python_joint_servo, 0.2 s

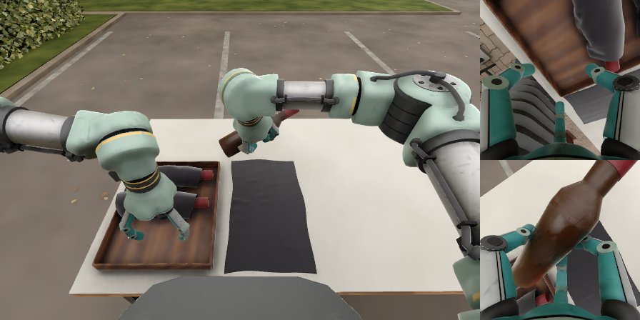R joints 95 14 -95 94 98 -111 -93, 606 -46 987, 51 -18 -84, -77 -53 -36, 50, tips 0 -51 146, 15 18 143, -19 16 144. L joints 102 42 -105 134 -117 95 62, 359 169 944, 0 1 -100, 100 0 0, 88, tips 0 52 147, 45 -26 146, -45 -26 147. Torso joints 359. Base. Head 0 45. Camera 109 2 1396, 70 0 -71, 0 -100 0
right.servo_j([1.651, 0.236, -1.664, 1.637, 1.705, -1.932, -1.615])
right.gripper.move(0.050)
right.move_thumb(0.000, -0.051, 0.146)
right.move_index(0.015, 0.018, 0.143)
right.move_middle(-0.019, 0.016, 0.144)
left.servo_j([1.776, 0.735, -1.829, 2.341, -2.049, 1.662, 1.081])
left.gripper.move(0.088)
left.move_thumb(0.000, 0.052, 0.147)
left.move_index(0.045, -0.026, 0.146)
left.move_middle(-0.045, -0.026, 0.147)
torso.move(0.359)
base.move(0.000, 0.000, 0.000)
head.move(0.002, 0.784)

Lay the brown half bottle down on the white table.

right.servo_j([1.668, 0.260, -1.660, 1.653, 1.826, -1.929, -1.533])
right.gripper.move(0.034)
right.move_thumb(0.000, -0.019, 0.138)
right.move_index(0.013, -0.006, 0.136)
right.move_middle(-0.018, -0.003, 0.139)
left.servo_j([1.776, 0.735, -1.829, 2.342, -2.050, 1.662, 1.082])
left.move_middle(-0.045, -0.027, 0.146)
head.move(0.003, 0.784)
